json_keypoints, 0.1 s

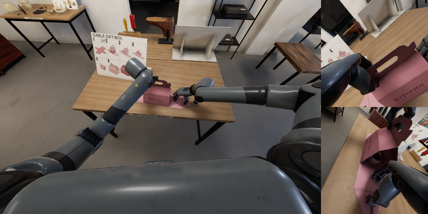R 540 -173 18, 1 0 -100, 58 81 0, 50, tips 17 14 124, 27 80 124, 6 80 125, -16 80 121. L 601 34 135, 0 0 -100, -97 24 0, 7, tips 19 -40 121, 25 -63 125, 6 -63 125, -13 -56 118. Base. Head -4 58. Camera 117 -4 628, 53 -4 -85, -7 -100 0
{"right": {"points": [539.0, -172.9, 137.6, 519.8, -201.7, 17.5, 560.2, -145.0, 17.7], "thumb": [17.0, 13.6, 123.7], "index": [26.6, 79.7, 124.2], "middle": [5.6, 79.8, 124.7], "ring": [-15.6, 80.4, 121.4]}, "left": {"points": [601.0, 33.2, 254.9, 588.1, 37.0, 134.9, 614.1, 30.5, 134.9], "thumb": [18.5, -39.6, 120.5], "index": [24.9, -62.8, 124.7], "middle": [5.6, -62.9, 125.0], "ring": [-13.4, -55.8, 118.5]}, "base": [0.0, 0.0, 0.000], "head": [-0.071, 1.011]}

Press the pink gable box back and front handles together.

{"right": {"points": [537.5, -174.7, 130.7, 519.1, -201.7, 10.3, 558.6, -146.3, 11.1], "thumb": [17.8, 16.0, 123.9], "index": [26.5, 79.8, 124.1], "middle": [5.6, 80.5, 124.5], "ring": [-16.0, 80.6, 121.4]}, "left": {"points": [601.2, 32.1, 254.7, 584.9, 36.8, 134.7, 617.4, 28.7, 134.7], "thumb": [16.5, -27.6, 124.5], "index": [24.7, -62.4, 124.6], "middle": [5.6, -62.6, 125.0], "ring": [-14.4, -65.8, 121.5]}, "base": [-0.1, 0.0, 0.000], "head": [-0.072, 1.009]}
